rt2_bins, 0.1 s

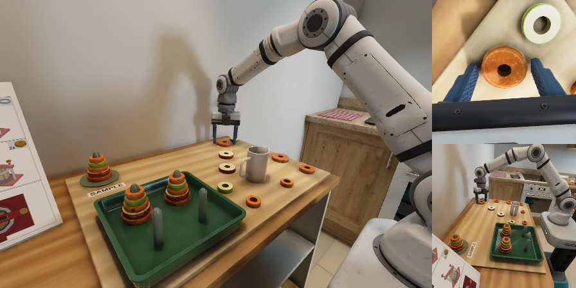R 686 -63 27, 0 0 -100, -68 -73 0, 70. Base. Camera 120 501 306, 69 -63 -34, -66 -75 4

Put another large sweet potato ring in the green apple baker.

0 128 128 128 128 128 128 123 128 128 128
